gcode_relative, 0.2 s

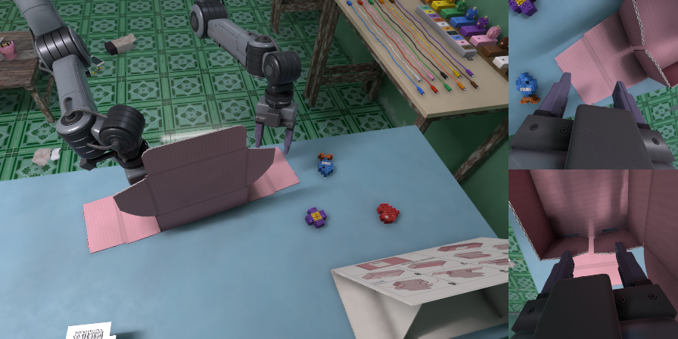R 543 -139 86, 1 0 -100, 100 -6 1, 65. L 562 200 104, 22 -13 -97, -73 -68 -7, 66. Base. Camera 1027 -154 748, -51 33 -79, 48 88 6

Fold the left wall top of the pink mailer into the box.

T1 G91 G1 X0.0 Y0.0 Z0.0 A0.0 B0.0 C0.0 S66.0
T2 G91 G1 X5.4 Y20.0 Z-15.0 A-2.3 B-0.8 C8.0 S62.0
